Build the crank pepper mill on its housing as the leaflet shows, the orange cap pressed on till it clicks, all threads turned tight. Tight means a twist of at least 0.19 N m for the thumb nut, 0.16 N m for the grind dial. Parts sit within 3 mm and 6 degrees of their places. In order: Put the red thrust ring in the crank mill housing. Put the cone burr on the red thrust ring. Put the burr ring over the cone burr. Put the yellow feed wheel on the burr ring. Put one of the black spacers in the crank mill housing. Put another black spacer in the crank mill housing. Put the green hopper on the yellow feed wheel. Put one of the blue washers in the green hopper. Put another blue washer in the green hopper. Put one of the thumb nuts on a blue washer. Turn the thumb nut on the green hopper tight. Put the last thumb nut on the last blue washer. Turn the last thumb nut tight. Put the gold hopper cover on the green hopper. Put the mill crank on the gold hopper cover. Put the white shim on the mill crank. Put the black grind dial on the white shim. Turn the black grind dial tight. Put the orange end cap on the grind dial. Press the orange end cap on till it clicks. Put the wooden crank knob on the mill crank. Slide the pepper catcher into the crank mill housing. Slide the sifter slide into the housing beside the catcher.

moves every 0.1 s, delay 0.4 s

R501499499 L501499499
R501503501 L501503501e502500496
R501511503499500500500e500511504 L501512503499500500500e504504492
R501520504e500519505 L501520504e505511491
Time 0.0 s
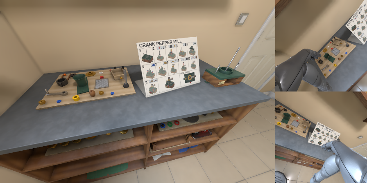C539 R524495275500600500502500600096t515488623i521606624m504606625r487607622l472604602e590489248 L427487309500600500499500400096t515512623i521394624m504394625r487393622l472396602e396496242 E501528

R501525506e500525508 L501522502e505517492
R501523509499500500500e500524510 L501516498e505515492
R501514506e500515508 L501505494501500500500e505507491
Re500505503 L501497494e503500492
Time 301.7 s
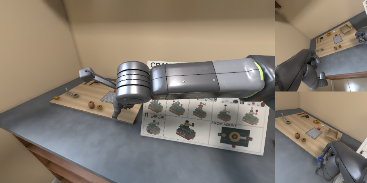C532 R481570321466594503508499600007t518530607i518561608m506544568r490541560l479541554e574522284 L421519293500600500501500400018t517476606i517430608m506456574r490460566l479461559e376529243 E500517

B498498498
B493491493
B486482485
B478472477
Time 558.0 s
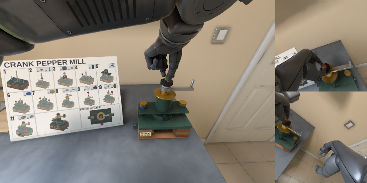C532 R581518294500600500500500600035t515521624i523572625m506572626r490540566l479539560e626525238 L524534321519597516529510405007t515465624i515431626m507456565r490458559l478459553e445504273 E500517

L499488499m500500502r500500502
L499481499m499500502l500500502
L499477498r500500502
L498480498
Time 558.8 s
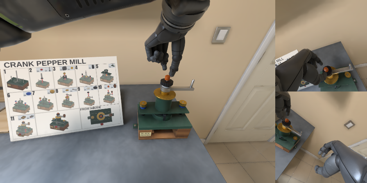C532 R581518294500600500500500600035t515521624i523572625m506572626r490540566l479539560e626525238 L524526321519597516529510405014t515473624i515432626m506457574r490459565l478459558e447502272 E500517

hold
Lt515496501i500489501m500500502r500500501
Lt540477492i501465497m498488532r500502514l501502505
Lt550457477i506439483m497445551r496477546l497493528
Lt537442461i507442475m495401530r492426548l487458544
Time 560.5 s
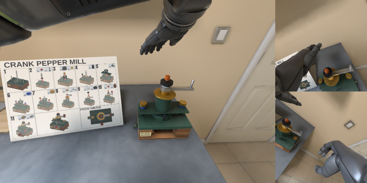C532 R581518294500600500500500600035t515521624i523572625m506572626r490540566l479539560e626525238 L524529322515597520526516405030t556396575i527357597m504347602r482355598l460377585e447503272 E500517

L503526509513507509500
L502526506509505507500
L501524502505503504500e505505505
L499518500e504503503
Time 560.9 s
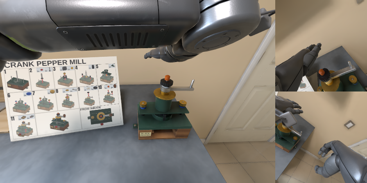C532 R581518294500600500500500600035t515521624i523572625m506572626r490540566l479539560e626525238 L525537327505594535514534407030t556396574i527357597m504347602r482355598l460377585e448504273 E500517

L499512499
L499510500
L499509500
L499510500
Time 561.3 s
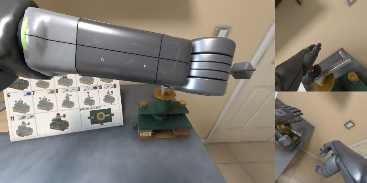C532 R581518294500600500500500600035t515521624i523572625m506572626r490540566l479539560e626525238 L526549330499588547503547412030t555396574i527357597m504347602r482355598l460377585e449507275 E500517

L499512500
L500512500
hold
hold
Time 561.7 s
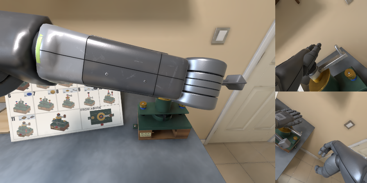C532 R581518295500600500500500600035t515521624i523572625m506572626r490540566l479539560e626525239 L526552331499588548503548412030t555396574i527357597m504347602r482355598l460377585e450508276 E500517

hold
L499511499
L499513498
L500515498
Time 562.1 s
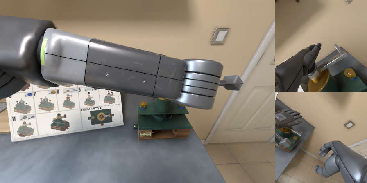C532 R581519295500600500500500600035t515521624i523572625m506572626r490540566l479539560e626525239 L526553332499589547503547412030t555396574i527357597m504347602r482355598l460377585e450509278 E500517

L500516499
hold
hold
L500516499
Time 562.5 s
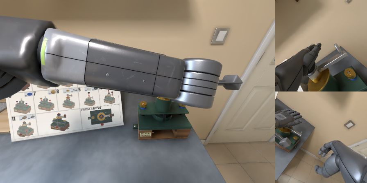C532 R581519295500600500500500600035t515521624i523572625m506572626r490540566l479539560e626525239 L526554332499589546503546411030t555396574i527357597m504347602r482355598l460377585e449509278 E500517

hold
hold
L500517499
L500519499
L500520499
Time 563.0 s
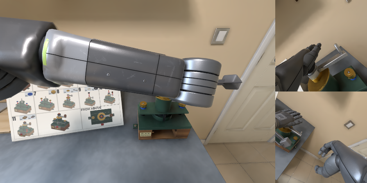C532 R581518295500600500500500600035t515521624i523572625m506572626r490540566l479539560e626525239 L526554332499589546503546411030t555396574i527357597m504347602r482355598l460377585e450509278 E500517

L500521499
hold
hold
L500522500
hold
L499523500
L499524500
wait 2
L500509498e505499498
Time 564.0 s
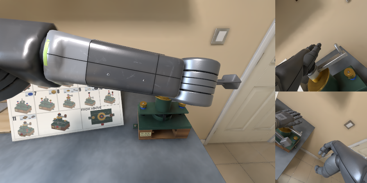C532 R581518295500600500500500600035t515521624i523572625m506572626r490540566l479539560e626525240 L527554332499589545503545411030t555396574i527357597m504347602r482355598l460377585e450510279 E500517

L500494496e503493494
L499476496502499499500e501488490
L498460493501497497500
L496457490496495493500
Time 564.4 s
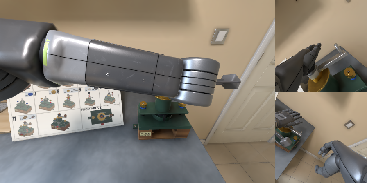C532 R581518295500600500500500600035t515521624i523572625m506572626r490540566l479539560e626525239 L526554332499590544503544410030t555396574i527357597m504347602r482355598l460377585e449509278 E500517

L495466488491494491500
L494472490488493490500
L494474490488493490500
L494474489488493490500
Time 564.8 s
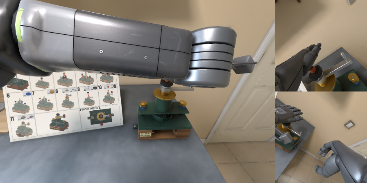C532 R581518294500600500500500600035t515521624i523572625m506572626r490540566l479539560e626525238 L526544329499590543506543410030t555396574i527357597m504347602r482355598l460377585e449506274 E500517

L494475488488494490500
L495478490489494491500e502495495
L496482492491495493500
L497490495495497496500
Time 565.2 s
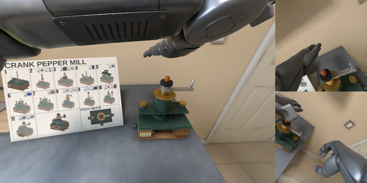C532 R581518294500600500500500600035t515521624i523572625m506572626r490540566l479539560e626525238 L524532324510596527521524405030t555396574i527357597m504347602r482355598l460377585e447503272 E500517

hold
hold
hold
hold
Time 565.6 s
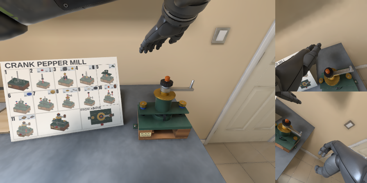C532 R581518294500600500500500600035t515521624i523572625m506572626r490540566l479539560e626525239 L524525321518597516529511405030t555396574i527357597m504347602r482355598l460377585e447502271 E500517

hold
L499500499
hold
L499501500
hold
L499500499
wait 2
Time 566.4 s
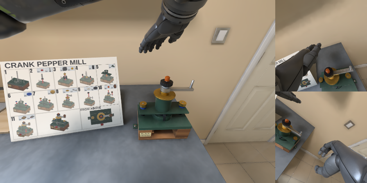C532 R581518294500600500500500600035t515521624i523572625m506572626r490540566l479539560e626525238 L524525321518597516529510405030t555396574i527357597m504347602r482355598l460377585e447502271 E500517

Lt503502502i499501502m500501502
Lt519519512i496509510m499519515r501508508l500502502
Lt521547530i491519517m499573521r502544523l502518513
Lt500576544i490528521m501602488r506589506l511560516
Lt457591540i493527517m503585460r507593463l517579486
Lt445573522i496520510m502539456r505559450l515562461
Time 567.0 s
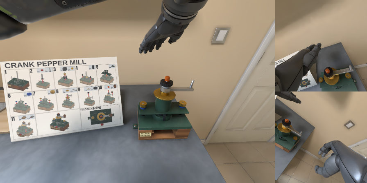C532 R581518294500600500500500600035t515521624i523572625m506572626r490540566l479539560e626525238 L524525321518597516529510405030t557397575i527357598m504347603r482356598l460377585e447502271 E500517

Lt457544505i499511505r502517464
Lt481520497m500502493l505502481
Lt489507498m500500495r501500494l501500495
Lt493496500i500503501l501500498
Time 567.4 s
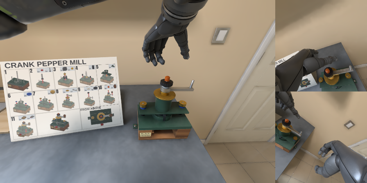C532 R581518294500600500500500600035t515521624i523572625m506572626r490540566l479539560e626525238 L524525321518597516529510405037t564468619i517384619m505448600r488443606l467436601e447502271 E500517

L499500499t495489501i499508502
L499501499t499488501i500511502r500500499
L499502499t500487500i500513501
L498502499t500489500i500511500
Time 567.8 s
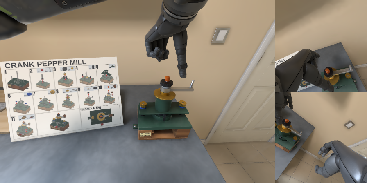C532 R581518294500600500500500600035t515521624i523572625m506572626r490540566l479539560e626525238 L524525321518597516529510405071t520512623i515394624m506457577r490460570l479461561e447502271 E500517

L498502499t500488500i500509500
L499502499t500487500i500510500
L499503499t500488500i500510500
L499503499t500490500i500510500
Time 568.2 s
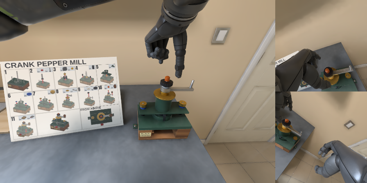C532 R581518294500600500500500600035t515521624i523572625m506572626r490540566l479539560e626525239 L524526321518597516529510405053t515499625i515406626m506456575r490460566l479461560e447502271 E500517

L499503499t500491500i500511500
L499503499t500501500i500503500
L499504499t500495499i500508499m500500498r500499498l500500499
L499504499t500498500m501500500r500499500l500500499
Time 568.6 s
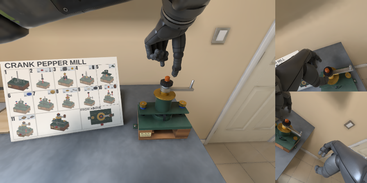C532 R581518294500600500500500600035t515521624i523572625m506572626r490540566l479539560e626525238 L524527321518597516529510405031t515484625i515419626m506456575r490460566l479461560e447502271 E500517

L499504499t500497499
L498504499t500493498i500509498m500500499r500500498l500500499
L498503499t499500500i500499500m499500500r499500500l500500501
L498503499t500496500i500503500m500500499r500500499l501500500
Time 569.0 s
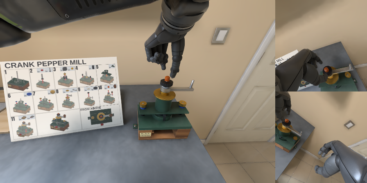C532 R581518294500600500500500600035t515521624i523572625m506572626r490540566l479539560e626525238 L524529321519597516529510405022t515478624i515427626m506456574r490460566l479461560e446503272 E500517

L499503499t500503501i500497501m500500501r500500501l500500501
L499504499t500499500i500502500
L499503499t500502501i500498501
L499502499
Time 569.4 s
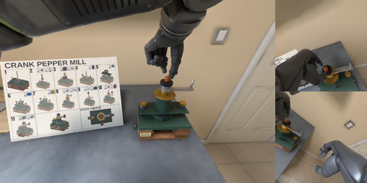C532 R581518294500600500500500600035t515521624i523572625m506572626r490540566l479539560e626525238 L524531321518597516529510405011t515472623i515436624m506456573r490459565l479461559e446504273 E500517

L499502499
L499502499
L498502499
L498501498
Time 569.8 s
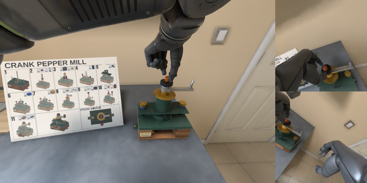C532 R581518294500600500500500600035t515521624i523572625m506572626r490540566l479539560e626525238 L524532321518597516529510405013t515473624i516434625m506456574r490459566l478461560e445504273 E500517

L499501498
L499501499
hold
L499500499
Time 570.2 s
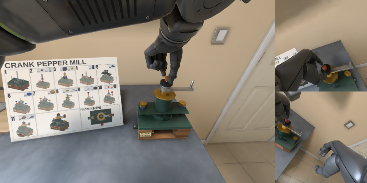C532 R581518294500600500500500600035t515521624i523572625m506572626r490540566l479539560e626525238 L523534321518597516529510405015t515474625i516432626m506456574r490459566l478461560e445505274 E500517

hold
hold
hold
hold
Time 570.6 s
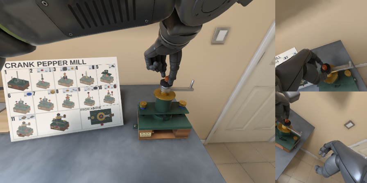C532 R581518294500600500500500600035t515521624i523572625m506572626r490540566l479539560e626525238 L523534321518597516529510405015t515474625i516432626m506456574r490459566l478461560e445505274 E500517

L499498498
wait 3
Lt500495500i500505500
Lt500493500i500507500
Li500507500
Lt500494500i500502499
Lt500495500
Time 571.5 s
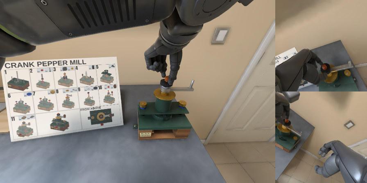C532 R581518294500600500500500600035t515521624i523572625m506572626r490540566l479539560e626525238 L524534321518597516529510405015t515474625i516432626m506456574r490459566l478461560e445505274 E500517

Lt500495500
Lt500494500
Lt500494500
Lt500494500
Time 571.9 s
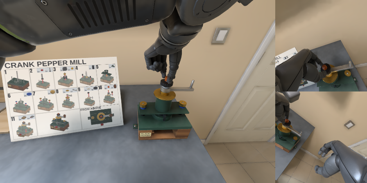C532 R581518294500600500500500600035t515521624i523572625m506572626r490540566l479539560e626525238 L524534321518597516529510405006t515466625i515436626m506456574r490459566l478461560e445505274 E500517

Lt500497498i500505499
Lt501493496i501510497m500500497r500500497l501499498
hold
L499498499t501493497i502511497m500500497l501499497
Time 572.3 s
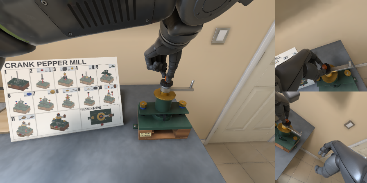C532 R581518294500600500500500600035t515521624i523572625m506572626r490540566l479539560e626525238 L524534321518597516529510405000t515460625i515435626m506456574r490459566l478461560e445505274 E500517

L499496499m500500497r500500497
L499495499t500492498m500500497l500500498
L500496499i501510498m500500497r500500497l500500498
Lt501490497i501511497m500500497r500500497l500500498
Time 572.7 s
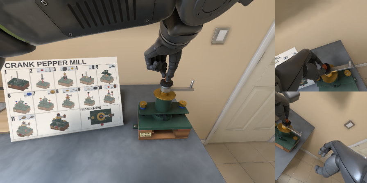C532 R581518294500600500500500600035t515521624i523572625m506572626r490540566l479539560e626525238 L524534321518597516529510405000t515459624i515437625m506456572r490459564l479460558e445505274 E500517

L500500498t503490497i502511497m500500497l500499498
L500502498t503490496i502513496m500500497r500499497l500499498
Lt503490496m500500497l500499498
Li502513495m500500497l500499498
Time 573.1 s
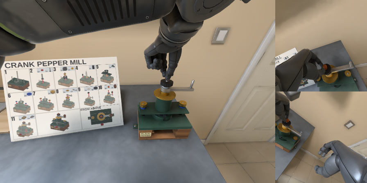C532 R581518294500600500500500600035t515521624i523572625m506572626r490540566l479539560e626525238 L523533321518597516529510405000t514457623i516439625m506456569r490459561l479460555e445504274 E500517

Lm500499498r499499499l500499498
Lt503492497r499499499
hold
L499499499500500500500
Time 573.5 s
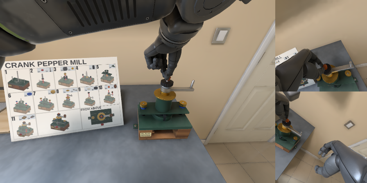C532 R581518294500600500500500600035t515521624i523572625m506572626r490540566l479539560e626525238 L523534321518597516529510405000t514455623i516440625m507456565r490459558l478459553e445505274 E500517

hold
hold
Lt502491497i502511497r500499499
hold
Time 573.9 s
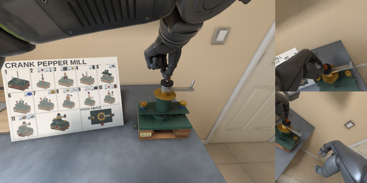C532 R581518294500600500500500600035t515521624i523572625m506572626r490540566l479539560e626525238 L523534321518597516529510405000t514455623i516441625m507455563r490458556l478458551e445505274 E500517

Lt502495498i501508498m500500501r500500501l501501501
Lt501507500i500500499m500499504r500500503l501502503
Lt501518502i499493501m500501509r500502509l500501505
Lt501519502i499491501m500501505r500501506l501502507
